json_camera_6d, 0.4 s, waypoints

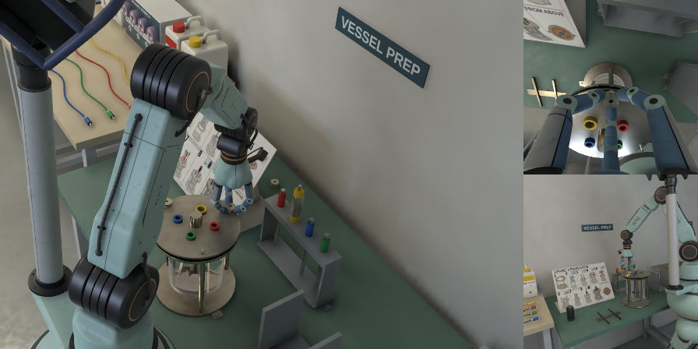R -75 74 1483, -8 76 65, 20 65 -74, 19, tips 0 -17 147, 16 9 146, -15 9 146. Base. Camera 2036, 8 -76 -65
{"arm": {"position": [-0.075, 0.074, 1.483], "rotation": [0.977, -0.067, 0.202, 0.197, 0.648, -0.735], "gripper": 0.019, "thumb": [0.000, -0.017, 0.147], "index": [0.016, 0.009, 0.146], "middle": [-0.015, 0.009, 0.146]}, "base": [0.000, 0.000, 0.000]}

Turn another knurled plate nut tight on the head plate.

{"arm": {"position": [-0.076, 0.074, 1.482], "rotation": [0.992, 0.125, -0.027, -0.101, 0.639, -0.762], "gripper": 0.005, "thumb": [0.000, -0.014, 0.146], "index": [0.012, 0.007, 0.145], "middle": [-0.011, 0.007, 0.145]}, "base": [0.000, 0.000, 0.000]}
